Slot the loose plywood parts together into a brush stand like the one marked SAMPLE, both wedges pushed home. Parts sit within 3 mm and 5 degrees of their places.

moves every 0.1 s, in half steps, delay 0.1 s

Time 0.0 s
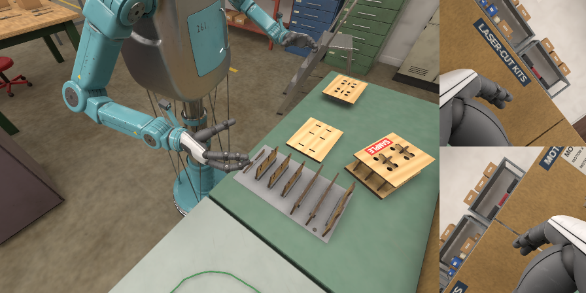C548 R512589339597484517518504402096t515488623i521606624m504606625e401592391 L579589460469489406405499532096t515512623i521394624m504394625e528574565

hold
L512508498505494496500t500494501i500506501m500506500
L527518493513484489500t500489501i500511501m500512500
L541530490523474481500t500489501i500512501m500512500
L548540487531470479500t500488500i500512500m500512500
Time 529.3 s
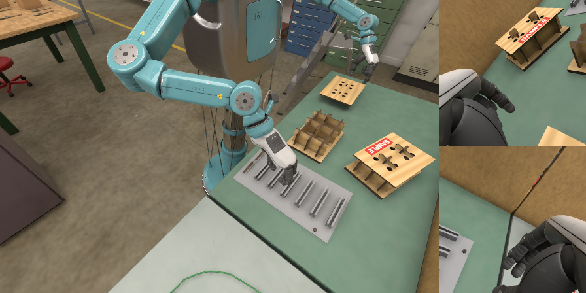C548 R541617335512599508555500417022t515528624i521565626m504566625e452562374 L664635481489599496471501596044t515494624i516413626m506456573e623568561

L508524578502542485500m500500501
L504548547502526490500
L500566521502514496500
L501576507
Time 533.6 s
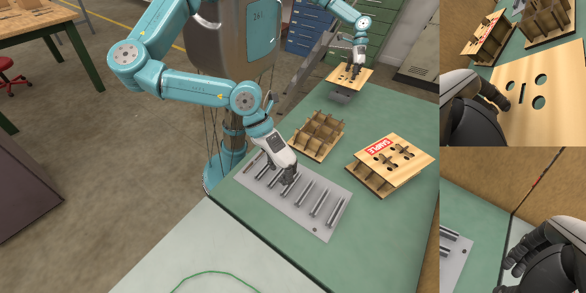C548 R541617335512599508555500417022t515528624i521565626m504566625e452562374 L666642499501600501504499600037t515489624i515419626m506456563e620567566

L461462414497492497500
L451486391496490496500
L443498382495492494500
L441498381495494494500
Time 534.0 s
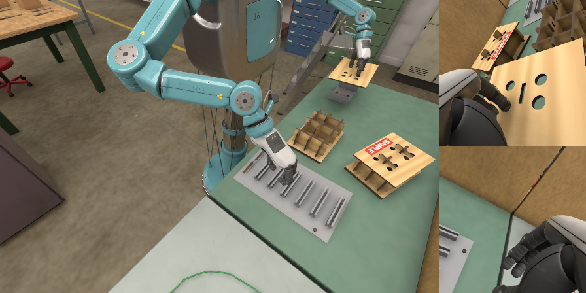C548 R541617335512599508555500417022t515528624i521565626m504566625e452562374 L658632482503600499498501600037t515489624i515419625m506455563e622566565

L438498383495496494500
L437498385495498494500
L431498387495500491500
L425498392493502490500
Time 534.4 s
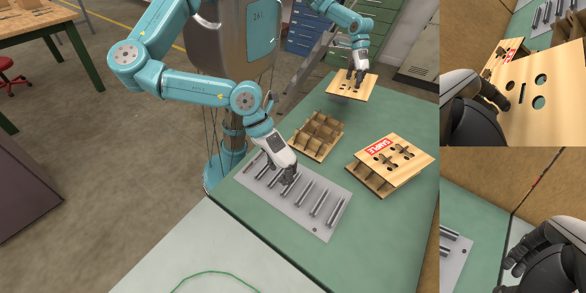C548 R541617335512599508555500417022t515528624i521565626m504566625e452562374 L646632457507600496496504600037t515489624i515419625m506455563e621578551

L416500400492506491500
L409500407489508491500
L401500417489510491500
L395502425491512490500
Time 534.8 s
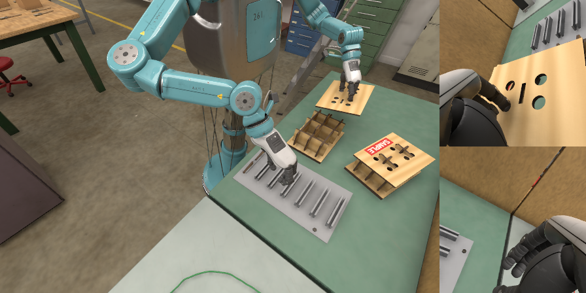C548 R541617335512599508555500417022t515528624i521565626m504566625e452562374 L629632435514599491499510600037t515489624i515419625m506455563e616589535

L402512435491514490500
L418528447491512492500
L452548470
L481558490
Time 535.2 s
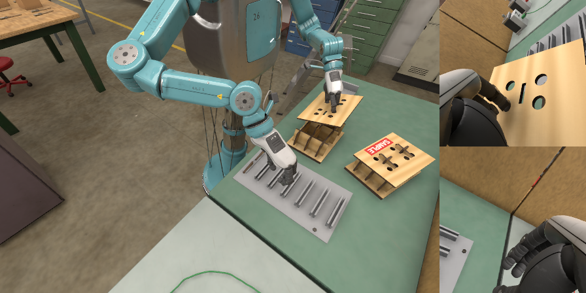C548 R541617335512599508555500417022t515528624i521565626m504566625e452562374 L609635421520597483509516598037t515489624i515419625m506455563e607597524

L497548500
L501532501
L501514501
L500502500499502499500
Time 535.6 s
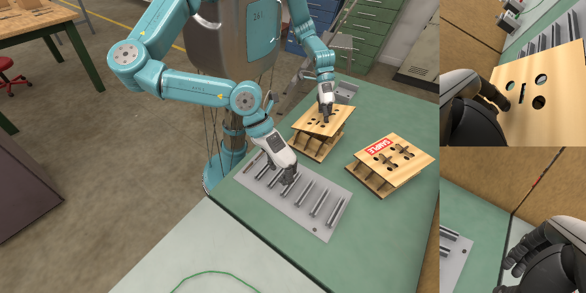C548 R541617335512599508555500417022t515528624i521565626m504566625e452562374 L607645419520596482510517598037t516489624i515419625m506455563e603599524

hold
L501500501500500500500
hold
L501502499501500501500
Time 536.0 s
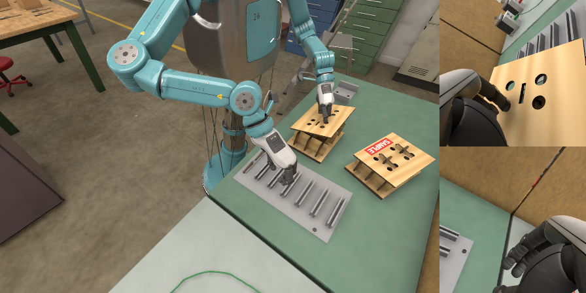C548 R541617335512599508555500417022t515528624i521565626m504566625e452562374 L607645419520596481511517598037t516489624i515419625m506455563e603599524

L503504497504500502500
L503508497
L503508497
L502506496
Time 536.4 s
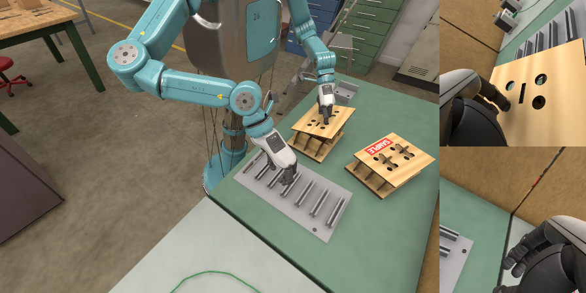C548 R541617335512599508555500417022t515528624i521565626m504566625e452562374 L607646419519597483510515598037t516489624i515419625m506455563e603599523

L503502495501500501500
L504500496507500507500
L504500496512500513500
L504502496516500518500
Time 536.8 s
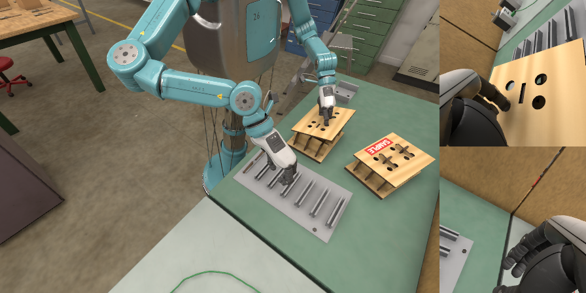C548 R541617335512599508555500417022t515528624i521565626m504566625e452562374 L608647418517597485510514599037t516489624i515419625m506455563e604598521

L504502496520500520500
L503504497517500517500
L501506499512500513500
L500506500509500510500
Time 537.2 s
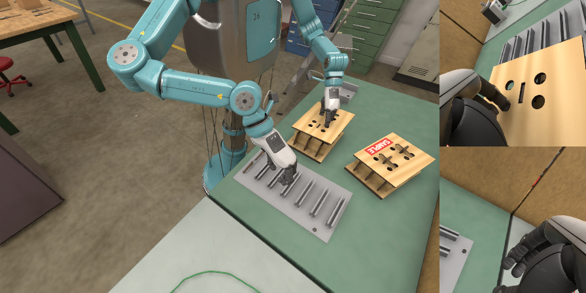C548 R541617335512599508555500417022t515528624i521565626m504566625e452562374 L608648418504600497509502600037t516489624i516419625m506455563e608596515

L501502499507500507500
hold
hold
hold
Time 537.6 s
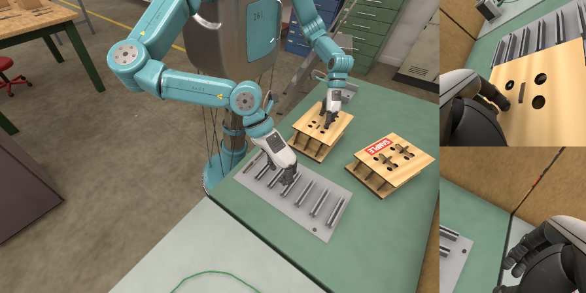C548 R541617335512599508555500417022t515528624i521565626m504566625e452562374 L608649418499600502509498600037t516489624i515419625m506455563e609595512

L500506500
L500514500
L500522500
L500524500
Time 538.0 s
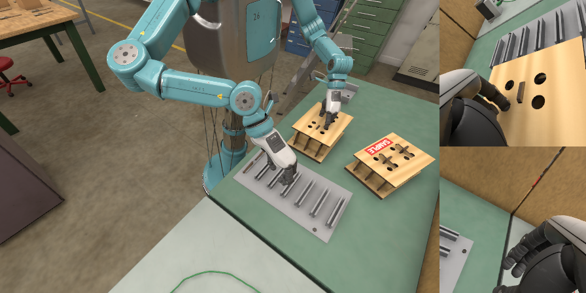C548 R541617335512599508555500417022t515528624i521565626m504566625e452562374 L608650418499600502509498600037t516489624i515419625m506455563e608595512

L500520500
L500514500t500488499i501511499
Lt500496500i500504500
Lt500501500i500499500
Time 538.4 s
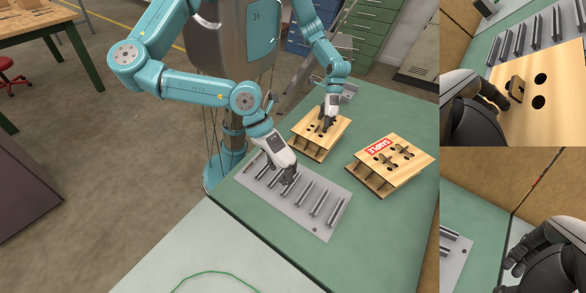C548 R541617335512599508555500417022t515528624i521565626m504566625e452562374 L608654418499600502509498600037t516489624i516419625m506455563e607595512

Lt500501500i500499500
Lt500502500i500498500
hold
Li500499500
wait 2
Lt500502500i500498500
L500498497
Lt500501500m500500501
L499496499m500501503
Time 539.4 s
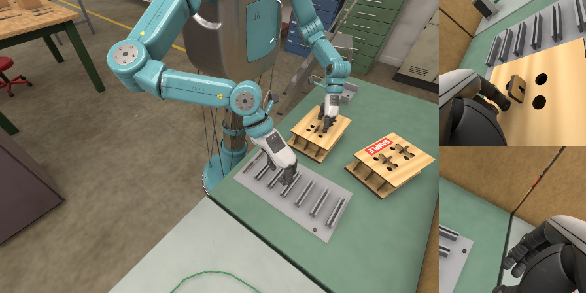C548 R541617335512599508555500417022t515528624i521565626m504566625e452562374 L608655418499600502509498600044t516494624i515415625m506455563e607595512

L500492500t500499500m500501504
L500488500
L500486500m500500501
L500486500
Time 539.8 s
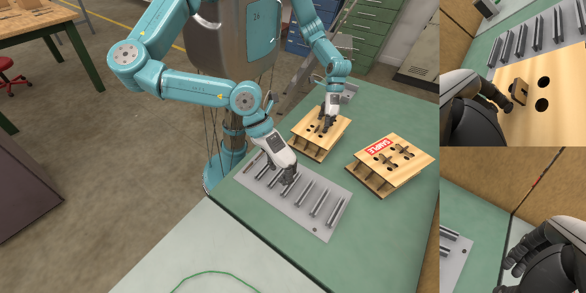C548 R541617335512599508555500417022t515528624i521565626m504566625e452562374 L608653418499600502509498600043t516493624i515414625m506456566e607595512

hold
Lm500500503
Lt499500500m500500505
Lm500500506
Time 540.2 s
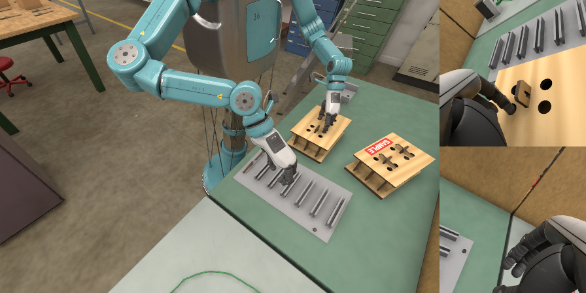C548 R541617335512599508555500417022t515528624i521565626m504566625e452562374 L608651418499600502509498600043t516493624i515414625m506456567e608595512

Lm500500505
hold
L499500499
hold
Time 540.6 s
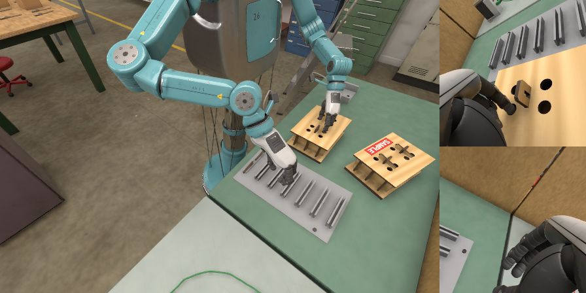C548 R541617335512599508555500417022t515528624i521565626m504566625e452562374 L608651418499600502509498600043t515493624i515414625m506456574e608595512

hold
hold
L500490500
L500476500
L500448500
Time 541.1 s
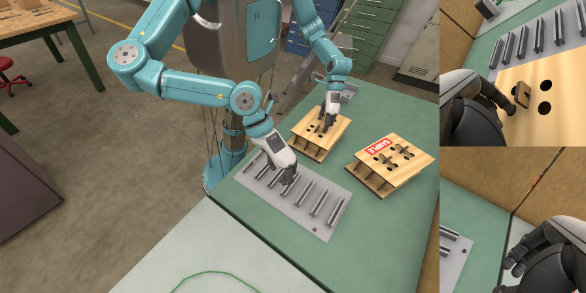C548 R541617335512599508555500417022t515528624i521565626m504566625e452562374 L608651418499600502509498600043t515493624i515414625m506456574e608595512

L500428500
L500430500
L500448500
L500470500
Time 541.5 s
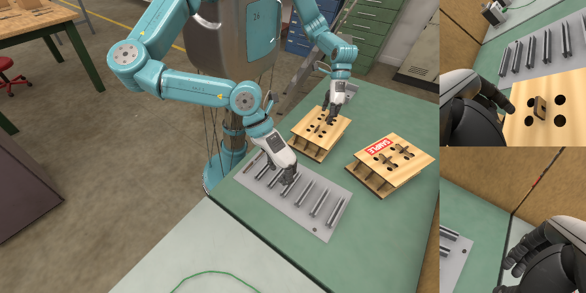C548 R541617335512599508555500417022t515528624i521565626m504566625e452562374 L608638418499600502509498600043t515493624i515414625m506456574e611593512

hold
hold
hold
B499498500
B497492500
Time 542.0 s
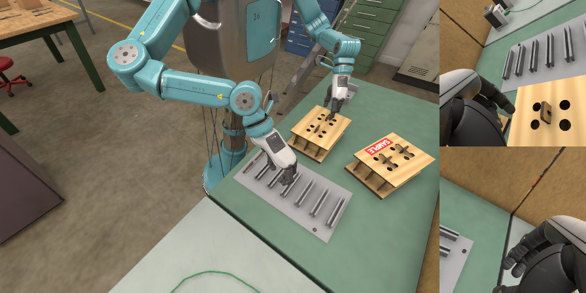C548 R541617335512599508555500417022t515528624i521565626m504566625e452562374 L608634418499600502509498600043t515493624i515414625m506456574e612592512

B495483500
B492473500
B489464500
B486457500
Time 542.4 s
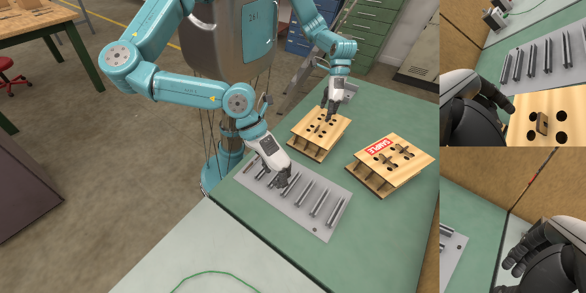C548 R535617332511599508555500417022t515528624i521565626m504566625e446562370 L602634414499600502509498600043t515493624i515414625m506456574e606592508

B484451500
B483446500
B481441501
B480438501
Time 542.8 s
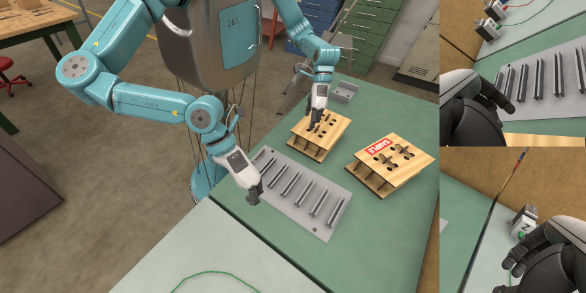C548 R516617320512599508555500417022t515528624i521565626m504566625e427562359 L583634403499600502509498600043t515493624i515414625m506456574e587592497

B480436500
B480435500
B480436500
B480438500
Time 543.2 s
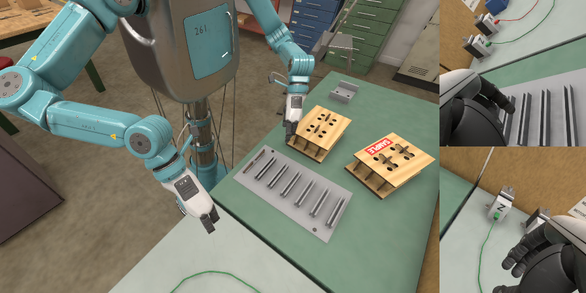C548 R494617307512599508555500417022t515528624i521565626m504566625e402562344 L561634390499600502509498600043t515493624i515414625m506456574e562592482

B481441500
B482446501
B484451500
B487458500
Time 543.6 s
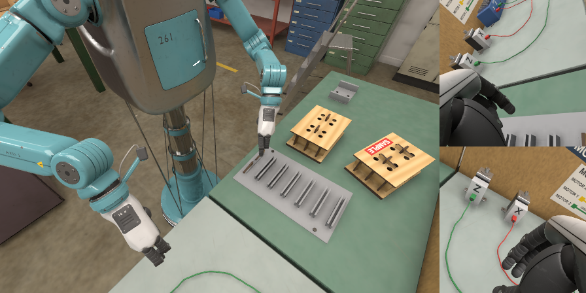C548 R467617291512599508555500417022t515528624i521565626m504566625e378562330 L534634374499600502509498600043t515493624i515414625m506456574e538592468

B489465500
B492473500
B494482500
B497491500
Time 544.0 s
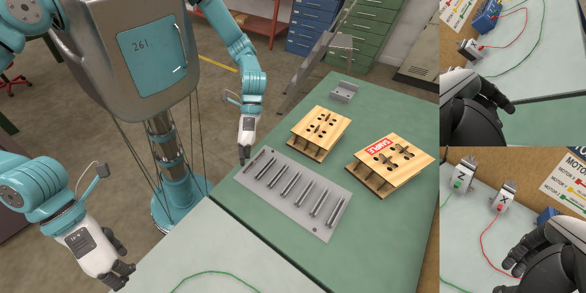C548 R452617282512599508555500417022t515528624i521565626m504566625e364562321 L519634365499600502509498600043t515493624i515414625m506456574e524592459

hold
hold
hold
hold
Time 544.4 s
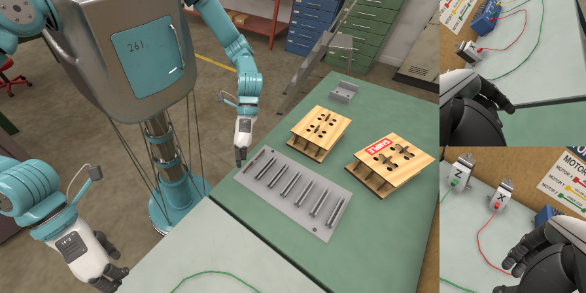C548 R451617281512599508555500417022t515528624i521565626m504566625e362562320 L518634364499600502509498600043t515493624i515414625m506456574e522592458

hold
hold
hold
L519500521500482503500t500497500i500503500
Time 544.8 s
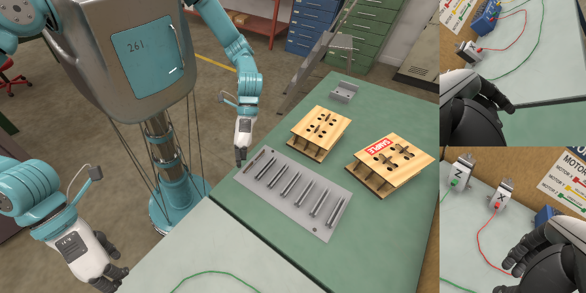C548 R451617281512599508555500417022t515528624i521565626m504566625e362562320 L517634364499600502509498600043t515493624i515414625m506456574e522592458

L537500542498464507500t500491500i500509500
L553500560497450511500t500488500i500512500
L563500570495442512500t500489500i500512500
L566502577492438515500t500491500i500512500
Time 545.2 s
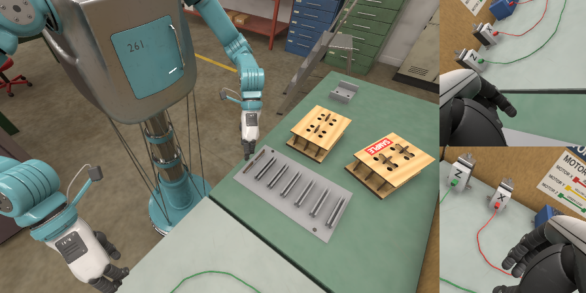C548 R451617281512599508555500417022t515528624i521565626m504566625e362562320 L524634371494600500487499599032t515486624i515422626m506456574e521594467

L566502580489440515500t500491500i500511500
L566502586485442516500t500491500i500506500
L566502589480444520500t500500499
L566504589479446521500t500495499i500508498m500500499
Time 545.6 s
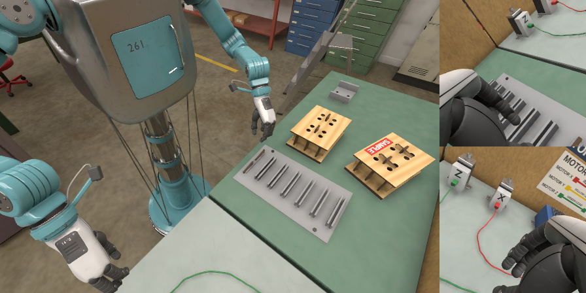C548 R451617281512599508555500417022t515528624i521565626m504566625e362562320 L538634388485598487445502584014t515475625i516435626m506456574e517595486

L561512580479452521500t500497500i500502500m500500501
L537540550486470515500t500497500m500500501
L514570519t500501500i500498500m500500501
L501584501t500495499i500506498m500500499
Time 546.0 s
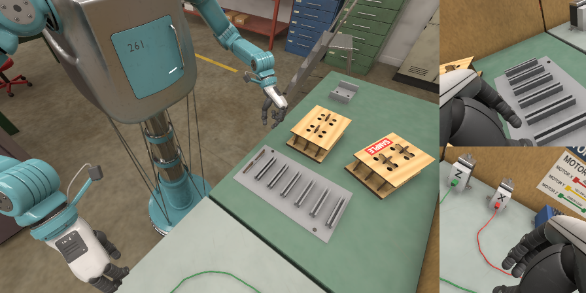C548 R451617281512599508555500417022t515528624i521565626m504566625e362562320 L549636403479592468422503562009t515471624i516439625m506456574e510594500

L499582499t500498500i500499500m500500499
L499574499m500501500
L500560500t500501501m500500501
L500542500
